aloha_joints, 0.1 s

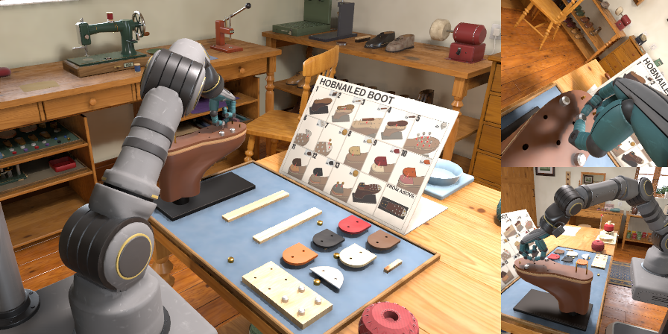R joints -17 38 38 71 -55 54 57, 527 346 189, 1 0 -100, 99 17 1, 2, tips 15 28 90, 15 48 92, 6 37 55. Torso joints 501. Base. Camera -140 -553 609, 58 69 -43, 76 -64 -1
[-0.292, 0.671, 0.671, 1.242, -0.955, 0.938, 0.997, 0.03, 0.015, 0.028, 0.090, 0.015, 0.048, 0.092, 0.006, 0.037, 0.055, 0.501, 0.000, 0.000, 0.000]

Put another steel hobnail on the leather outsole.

[-0.289, 0.669, 0.669, 1.252, -0.957, 0.931, 1.002, 0.00, 0.015, 0.030, 0.089, 0.016, 0.045, 0.090, 0.005, 0.037, 0.054, 0.501, 0.000, 0.000, 0.000]
